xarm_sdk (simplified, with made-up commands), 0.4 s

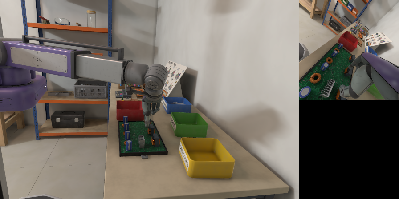R 586 -245 107, 2 1 -100, 20 98 1, 33, tips 15 12 122, 15 83 123, 7 36 87, -9 32 79, -19 32 71. Base. Camera 372 -958 417, 28 92 -28, 96 -28 6
arm.set_servo_cartesian([585.8, -245.4, 106.9, 179.5, 0.8, 168.7])
arm.set_gripper_position(300)
arm.move_thumb(15.0, 11.8, 121.7)
arm.move_index(15.2, 82.9, 122.8)
arm.move_middle(6.7, 36.3, 86.6)
arm.move_ring(-9.1, 31.5, 78.5)
arm.move_little(-18.5, 32.4, 70.5)
base.move(0.0, 0.0, 0.0)

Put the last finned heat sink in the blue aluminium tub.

arm.set_servo_cartesian([562.9, -277.2, 50.9, 180.3, 0.1, 173.6])
arm.set_gripper_position(305)
arm.move_thumb(15.0, 11.7, 121.7)
arm.move_index(14.4, 83.3, 123.0)
arm.move_middle(6.7, 36.2, 86.6)
arm.move_ring(-9.2, 31.5, 78.3)
arm.move_little(-17.9, 32.6, 70.8)
base.move(0.0, 0.1, 0.0)
